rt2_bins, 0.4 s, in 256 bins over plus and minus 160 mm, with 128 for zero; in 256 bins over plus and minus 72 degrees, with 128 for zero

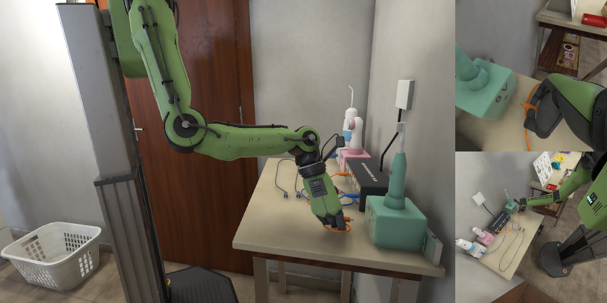R 447 -417 28, 51 10 -85, -45 -82 -36, 1, tips 18 35 105, 18 57 108, 7 44 63, -10 42 56. Base. Camera 76 -828 373, 22 94 -27, 96 -25 -9

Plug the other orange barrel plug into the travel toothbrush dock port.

0 141 120 128 127 128 130 255 128 128 128 128 128 128 128 128 128 128 128 128 128 128 128
